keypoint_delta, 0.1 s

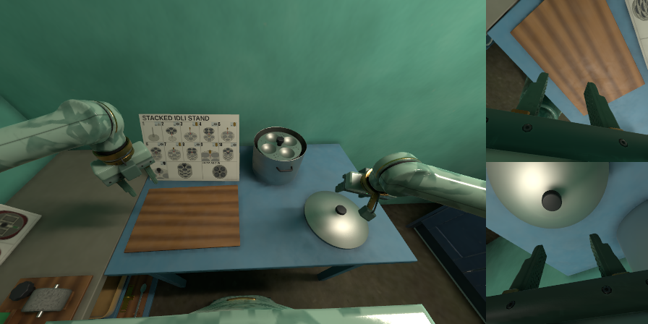R 349 453 290, 12 91 39, -96 0 29, 60. L -282 380 264, 0 100 1, 72 0 69, 50. Base. Head -2 47. Camera 624, 0 73 68, 100 0 0

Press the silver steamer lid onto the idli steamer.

R508548488503498497504500500 L500500500 B500500500
